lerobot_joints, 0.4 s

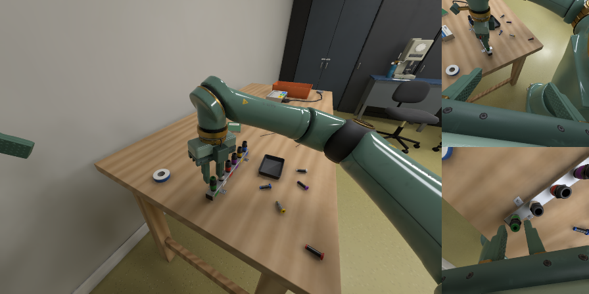R joints 109 28 -75 96 -136 129 5, 563 -110 878, 1 2 -100, 28 -96 -1, 30. L joints 92 44 -17 124 -99 118 -42, 406 143 1082, 5 -77 -64, -100 -1 -6, 110. Torso joints 136. Camera 251 -28 1184, 79 -27 -55, -32 -95 0
{"right_j1.pos": 109.2, "right_j2.pos": 27.8, "right_j3.pos": -75.4, "right_j4.pos": 95.9, "right_j5.pos": -135.9, "right_j6.pos": 129.4, "right_j7.pos": 5.1, "right_grip.pos": 27, "left_j1.pos": 92.4, "left_j2.pos": 43.6, "left_j3.pos": -16.8, "left_j4.pos": 124.2, "left_j5.pos": -99.3, "left_j6.pos": 117.6, "left_j7.pos": -42.2, "left_grip.pos": 100, "t1.pos": 135.6}

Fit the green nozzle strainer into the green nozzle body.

{"right_j1.pos": 110.6, "right_j2.pos": 27.7, "right_j3.pos": -75.4, "right_j4.pos": 95.6, "right_j5.pos": -135.2, "right_j6.pos": 130.4, "right_j7.pos": 4.5, "right_grip.pos": 37, "left_j1.pos": 92.4, "left_j2.pos": 43.6, "left_j3.pos": -16.8, "left_j4.pos": 124.2, "left_j5.pos": -99.3, "left_j6.pos": 117.6, "left_j7.pos": -42.2, "left_grip.pos": 100, "t1.pos": 135.6}
